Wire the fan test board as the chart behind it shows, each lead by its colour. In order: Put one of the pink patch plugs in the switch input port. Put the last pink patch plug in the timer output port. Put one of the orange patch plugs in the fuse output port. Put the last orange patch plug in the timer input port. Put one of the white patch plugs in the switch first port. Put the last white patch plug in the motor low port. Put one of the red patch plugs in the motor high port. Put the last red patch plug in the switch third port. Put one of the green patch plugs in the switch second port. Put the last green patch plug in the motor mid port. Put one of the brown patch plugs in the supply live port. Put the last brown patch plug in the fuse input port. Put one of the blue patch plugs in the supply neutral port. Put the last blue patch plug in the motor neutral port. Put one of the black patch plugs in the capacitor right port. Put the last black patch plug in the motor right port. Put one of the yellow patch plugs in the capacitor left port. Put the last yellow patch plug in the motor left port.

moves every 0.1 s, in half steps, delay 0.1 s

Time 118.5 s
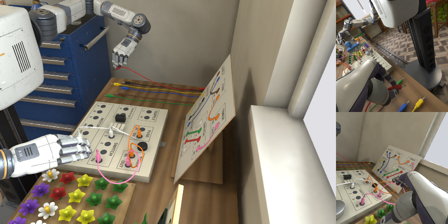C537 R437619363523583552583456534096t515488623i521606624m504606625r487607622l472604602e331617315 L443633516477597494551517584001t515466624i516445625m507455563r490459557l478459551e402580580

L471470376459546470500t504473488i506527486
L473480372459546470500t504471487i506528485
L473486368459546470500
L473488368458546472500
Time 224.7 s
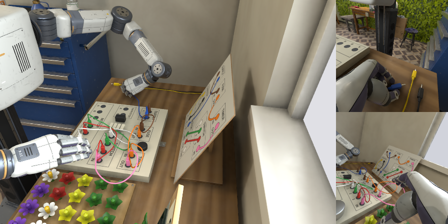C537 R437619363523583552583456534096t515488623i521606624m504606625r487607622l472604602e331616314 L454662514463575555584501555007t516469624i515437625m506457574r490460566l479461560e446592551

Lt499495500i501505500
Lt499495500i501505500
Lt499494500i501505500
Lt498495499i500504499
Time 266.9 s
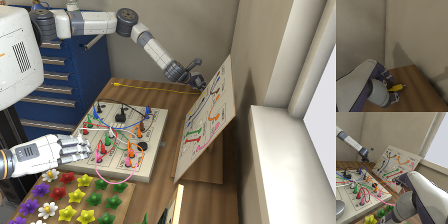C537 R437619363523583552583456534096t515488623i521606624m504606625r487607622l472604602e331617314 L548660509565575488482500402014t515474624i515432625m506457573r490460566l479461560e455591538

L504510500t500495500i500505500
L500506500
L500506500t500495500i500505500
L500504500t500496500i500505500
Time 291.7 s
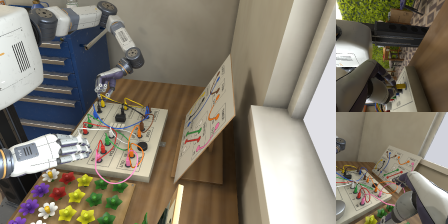C537 R437619363523583552583456534096t515488623i521606624m504606625r487607622l472604602e331616315 L435649473488568428599517500000t512461623i516444625m506456570r490459562l478460557e426591569

L501486503504500500500t503513501i499489500m500500502r500500502l500500502
L500468509507502499500t501508500i499492500m500500502r500500502
L501452514518500496500t500504500i500496500
L503440515528500495500m500500501l501501501
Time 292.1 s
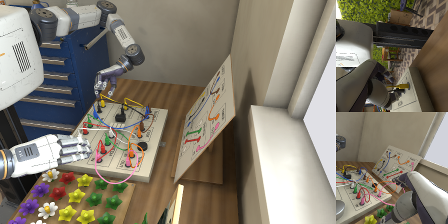C537 R437619363523583552583456534096t515488623i521606624m504606625r487607622l472604602e331617314 L435645474488571431599517500015t515474624i515433625m506456573r490460565l478460559e425590569

L506432517539500492500i500501500m500501501
L512428523546502491500t500506500i500494500
L526430535548504488500t500514500i500485500
L542434549544504488500e527478485
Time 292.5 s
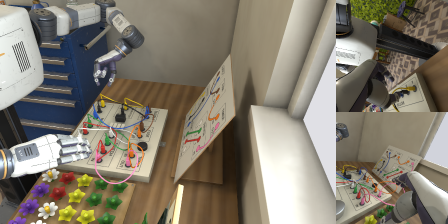C537 R437619363523583552583456534096t515488623i521606624m504606625r487607622l472604602e331616314 L437632480493588454599510503019t515477624i515429625m506457574r490460566l479461559e426586569

L550446558532504488500
L550456558519506490500
L538472547510506494500
L526482531506504497500
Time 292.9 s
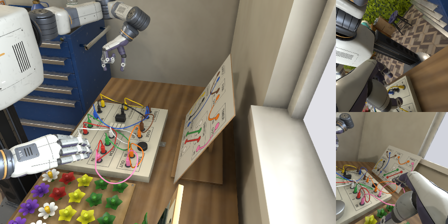C537 R437619363523583552583456534096t515488623i521606624m504606625r487607622l472604602e331616315 L447621492499596472600501501035t515488624i515418625m506457574r490460566l479461559e429583568

L514492517504502497500
hold
hold
hold
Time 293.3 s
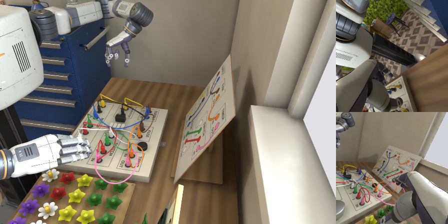C537 R437619363523583552583456534096t515488623i521606624m504606625r487607622l472604602e331616315 L449620495500597474600500500036t515488624i515418625m506457574r490460566l479461559e429582568

hold
hold
hold
hold
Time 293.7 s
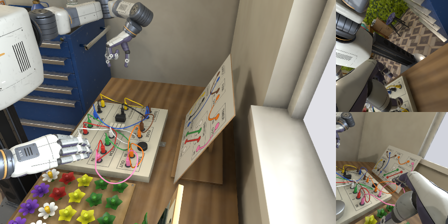C537 R437619363523583552583456534096t515488623i521606624m504606625r487607622l472604602e331616315 L449620495500597474600500500036t515488624i515418625m506457574r490460566l479461559e429582568

hold
hold
hold
hold
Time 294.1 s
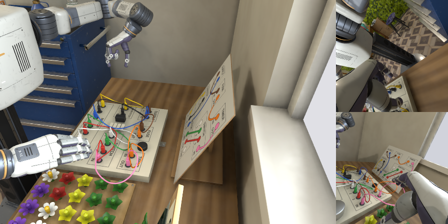C537 R437619363523583552583456534096t515488623i521606624m504606625r487607622l472604602e331616315 L449620495500597474600500500036t515488624i515418625m506457574r490460566l479461559e429582568

done
